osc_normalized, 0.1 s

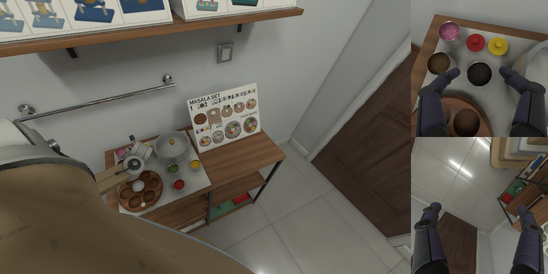R 302 -398 467, 0 0 -100, 0 100 0, 126, tips 0 -74 146, 0 74 147. L 286 577 83, 19 60 -78, 95 -31 0, 66, tips 0 42 146, 0 -41 146. Base. Head 33 49. Camera 78 43 758, 55 36 -76, 55 -84 0

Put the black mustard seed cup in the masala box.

[0.000, 0.000, 0.000, 0.000, 0.000, 0.000, -1.00, 0.000, 0.000, 0.000, 0.000, 0.000, 0.000, 0.001, 0.003, -0.029, 0.000, 0.000, 0.000, -0.07, 0.000, 0.000, 0.000, 0.000, 0.000, 0.000, 0.000, 0.000, 0.000, 0.000, 0.000]
